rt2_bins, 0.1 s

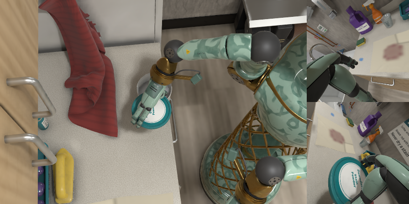R 324 -324 1069, 3 -3 -100, 100 -1 3, 81, tips 13 -21 97, 18 100 98, 3 98 101. L 455 -12 1147, 0 0 -100, -100 0 0, 81, tips 13 10 103, 18 -89 104, 3 -89 105. Camera 641 -69 2086, -31 -24 -92, -63 78 1

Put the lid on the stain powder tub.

0 124 127 128 128 127 129 0 128 128 128 128 128 128 128 128 128 128 128 128 128 128 128 0 128 128 128 128 128 128 128 128 128
